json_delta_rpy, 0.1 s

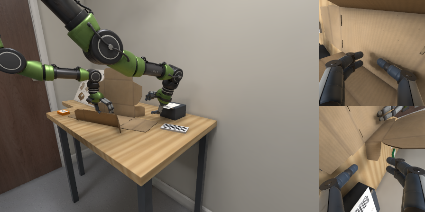R 648 -319 88, 28 78 -56, 29 48 82, 65, tips 0 -41 145, 12 41 146, -12 41 146. L 580 -58 26, 9 -55 -83, -11 82 -56, 30, tips 0 20 142, 12 -28 146, -12 -28 146. Base. Camera -103 -700 325, 88 39 -28, 40 -92 0

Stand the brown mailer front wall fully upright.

{"right": {"position": {"x": -16.7, "y": 10.6, "z": 2.8}, "rotation": {"roll": -1.2, "pitch": -1.0, "yaw": 1.9}, "grip": 0.36, "thumb": {"thumb_x": 0.0, "thumb_y": 3.1, "thumb_z": 0.0}, "index": {"index_x": 0.0, "index_y": -2.5, "index_z": 0.0}, "middle": {"middle_x": 0.0, "middle_y": -2.9, "middle_z": 0.0}}, "left": {"grip": 0.57}}
